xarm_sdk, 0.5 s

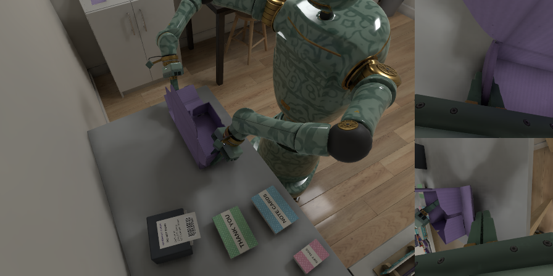R 574 -213 61, 19 65 -73, 15 -76 -64, 1. L 580 116 23, 52 -10 -85, 1 -99 12, 9. Base. Camera 781 513 799, -24 -52 -82, -89 46 -3
right.set_servo_cartesian([574.1, -213.4, 61.2, -139.0, -14.2, -0.6])
right.set_gripper_position(11)
left.set_servo_cartesian([579.9, 115.6, 23.4, 171.8, -31.0, 4.9])
left.set_gripper_position(71)
base.move(0.0, 0.0, 0.0)

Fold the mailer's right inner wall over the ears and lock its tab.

right.set_servo_cartesian([581.1, -174.6, 96.0, -154.4, -23.2, -0.6])
right.set_gripper_position(613)
left.set_servo_cartesian([579.7, 109.1, 22.0, 179.2, -31.6, 0.4])
left.set_gripper_position(0)
base.move(0.1, 0.1, 0.0)
